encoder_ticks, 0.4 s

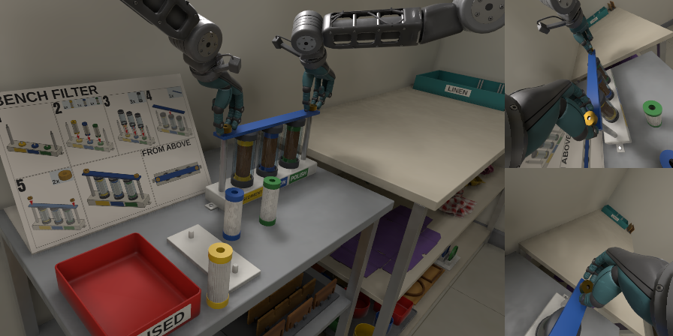R joints -23 11 -29 106 -36 -97 117, 261 -218 199, 2 0 -100, 10 -100 1, 30, tips 15 24 125, 24 69 126, 7 69 125, -10 40 66. L joints 37 50 -102 109 16 -22 23, 258 95 198, 1 -1 -100, -33 94 -1, 30, tips 15 -24 124, 23 -70 125, 6 -68 125, -10 -40 66. Torso joints 713. Base. Camera -324 630 487, 61 -66 -44, -70 -71 9
1789,2170,1714,3250,1637,946,3377,30,15,24,125,24,69,126,7,69,125,-10,40,66,2464,2622,888,3289,2231,1795,2304,30,15,-24,124,23,-70,125,6,-68,125,-10,-40,66,713,0,0,2048

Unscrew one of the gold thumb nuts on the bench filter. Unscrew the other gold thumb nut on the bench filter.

1805,2138,1733,3232,1641,903,3417,6,17,51,117,22,55,123,5,56,121,-10,40,63,2543,2605,817,3272,2367,1832,2161,22,15,-28,124,23,-66,125,6,-65,125,-10,-40,66,713,0,0,2048
